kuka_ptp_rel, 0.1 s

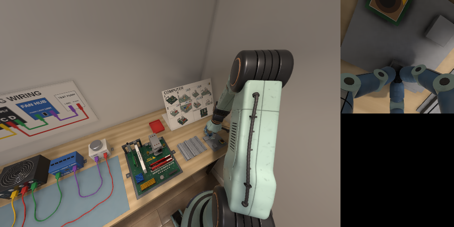R joints 41 31 117 9 28 -139, 315 -289 29, 0 0 -100, 0 100 0, 7, tips 0 -11 146, 10 6 146, -10 5 145. Torso joints 292. Base. Camera 43 172 697, 63 -33 -70, -47 -88 0

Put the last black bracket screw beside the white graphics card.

GRIP(0.0)
